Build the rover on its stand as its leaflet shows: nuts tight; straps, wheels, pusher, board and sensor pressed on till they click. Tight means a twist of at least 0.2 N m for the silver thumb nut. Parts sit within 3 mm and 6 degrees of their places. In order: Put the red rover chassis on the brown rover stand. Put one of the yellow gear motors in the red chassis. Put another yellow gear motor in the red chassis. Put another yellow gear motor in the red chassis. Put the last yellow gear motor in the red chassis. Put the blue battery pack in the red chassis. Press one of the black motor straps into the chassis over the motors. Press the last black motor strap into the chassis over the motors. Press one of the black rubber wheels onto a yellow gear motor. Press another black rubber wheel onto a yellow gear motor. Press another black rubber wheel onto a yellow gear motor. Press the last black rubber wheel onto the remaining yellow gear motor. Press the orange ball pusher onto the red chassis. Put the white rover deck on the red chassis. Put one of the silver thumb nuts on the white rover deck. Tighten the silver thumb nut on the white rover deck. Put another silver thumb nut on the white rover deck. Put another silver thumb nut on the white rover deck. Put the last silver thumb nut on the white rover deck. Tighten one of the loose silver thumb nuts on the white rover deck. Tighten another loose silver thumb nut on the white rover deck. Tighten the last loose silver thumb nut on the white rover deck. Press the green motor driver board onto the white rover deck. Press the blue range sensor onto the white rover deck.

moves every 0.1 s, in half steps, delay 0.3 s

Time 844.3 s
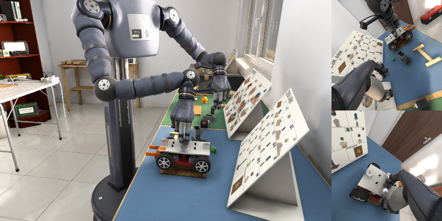C519 R517590436500600500471500404034t515522624i523572625m506572625r490540560l478541554e444550454 L556580498500600500507500600037t514480625i523427625m507427625r490460566l479461559e556539601

Rr500500502
Rr500500502l500500501
Rl500500501
Rt500503500i500496500m500496500r500501501
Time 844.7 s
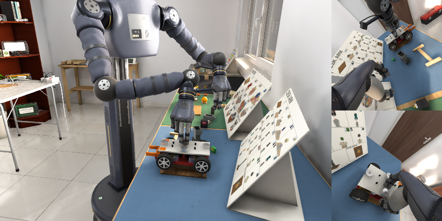C519 R517590436500600500471500404036t515522624i524572625m506573625r490539564l479539559e444550454 L556580498500600500507500600037t514480625i523427625m507427625r490460566l479461559e556539601

Rt500510500i500489500m500489500
Rt500502500i500497500m500498500
Rt500508499i500496499m500497499r500500499l500500499
Rt502519494i499492497m499492496r500500497l500500497
Rt503531489i498485495m499484494l501500497
Rt503529488i498486495r500500497
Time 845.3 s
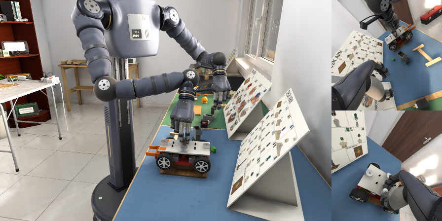C519 R517590436500600500471500404023t515528624i524565625m506566625r490540566l479539560e444550454 L556580498500600500507500600037t514480625i523427625m507427625r490460566l479461559e556539601

Ri498486496m500486495r500500497l501501497
hold
Rt503527489r500500497l500500498
Rt503525490i498487496m499487495r500500497l500500498
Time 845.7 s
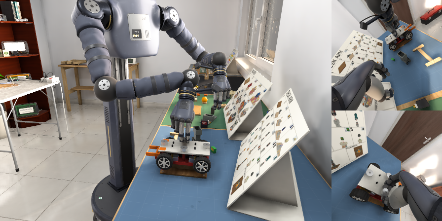C519 R517590436500600500471500404016t515532623i523563624m506564624r491540563l479539557e444550454 L556580498500600500507500600037t514480625i523427625m507427625r490460566l479461559e556539601

Rt502523491i498489496m499489495l500500498
Rt502520493i498490497m500490496r499501498l500501498
Rt502517494i498492497m500492497
Rt502516494m500493497l500501499
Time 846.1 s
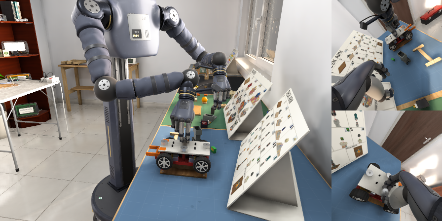C519 R517590436500600500471500404016t515532623i524563625m506563625r491540559l479540554e444550454 L556580498500600500507500600037t514480625i523427625m507427625r490460566l479461559e556539601

Rt501516495i499493498r500501499l500501499
hold
Rt502519493i499491497m500491496r500502499
Rt502520493
Rt502521493i498489497m500490497
Rt501516495i499492498m500492498
Rt500506498i500497499m500497499
Rt500499500i500501500m500501500
Rt500498500i500502500m500502500
Rt500497500i500504500m500503500
Rt500496500i500504500m500504500
Rt500493500i500507500m500507500r500498503l500499501
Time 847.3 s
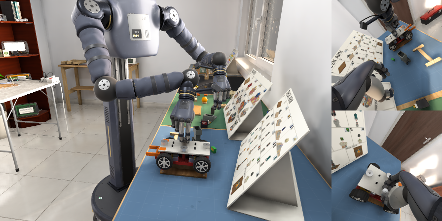C519 R517590436500600500471500404019t515530624i524564625m506565625r490543556l478542551e444550454 L556580498500600500507500600037t514480625i523427625m507427625r490460566l479461559e556539601

Rr500497504l500498505
Rt500495500r500498506l500499504
Rl500499503
Ri500501500l501500502
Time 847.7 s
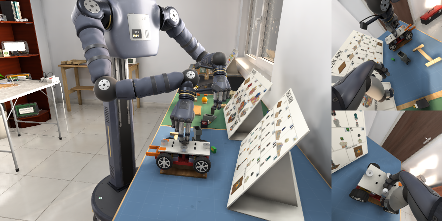C519 R517590436500600500471500404031t515524624i524570625m506571625r490541558l478541552e444550454 L556580498500600500507500600037t514480625i523427625m507427625r490460566l479461559e556540601

Rr500500502
Rr500500502l501500502
Rr500500502l500500502
Rr500500502
Rr500500502l500500502
hold
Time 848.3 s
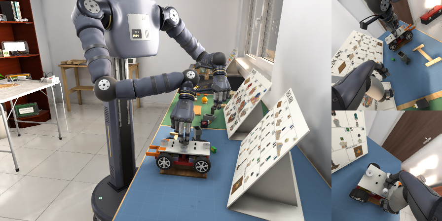C519 R517590436500600500471500404037t515521624i524573625m506573625r490540565l479540558e444550454 L556580498500600500507500600037t514480625i523427625m507427625r490460566l479461559e556539601

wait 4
Rt500507500i500493500m500492500
Rt500510500i500489500m500489500
Rt500510501
Rt501506499i499498499m500497499r500500499l500500499
Rt502514496i499495498m500494497r500500497l500500498
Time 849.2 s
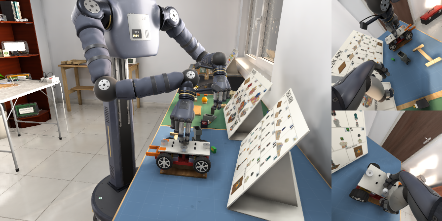C519 R517590436500600500471500404025t515526624i524567625m506566625r490540566l479540560e444550454 L556580498500600500507500600037t514480625i523427625m507427625r490460566l479461559e556539601

Rt503523491i498490497m500490495l501500497
Ri498490497m500489495r500500497
R500498500t502524491i498487496m500486494r500500497l501501498
Rt502523492m499486495r500500497l500500498
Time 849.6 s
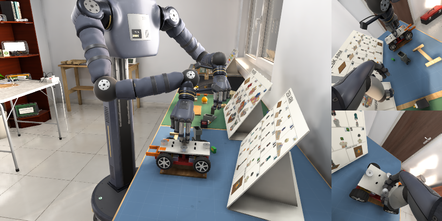C519 R517590436500600500471500404017t515532623i524563625m506564625r490540564l479540558e444550454 L556580498500600500507500600037t514480625i523427625m507427625r490460566l479461559e556540601

Rt502521492i499488496m499487495r500500497l500500498
Rt502521493i499490497m499489496r500500497l500500498
Rt501519493i498491497m500490496l500501498
Rt501517494i498492497m500491496r500501497l500501498
